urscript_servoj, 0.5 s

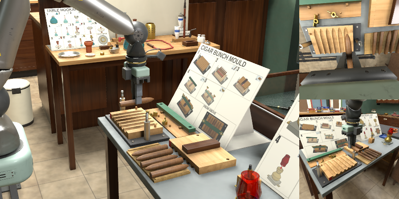R joints 4 16 -5 108 2 56 -11, 496 -67 146, 0 0 -100, 3 -100 0, 17. Torso joints 435. Camera 42 -1221 612, 37 86 -35, 92 -40 0
servoj([0.0696, 0.2821, -0.0894, 1.8845, 0.0267, 0.9744, -0.1992])
rq_move(215)
set_torso([0.435])

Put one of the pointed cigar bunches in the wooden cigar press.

servoj([-0.1227, 0.3280, -0.0177, 1.8582, 0.0133, 0.9553, 0.0918])
rq_move(229)
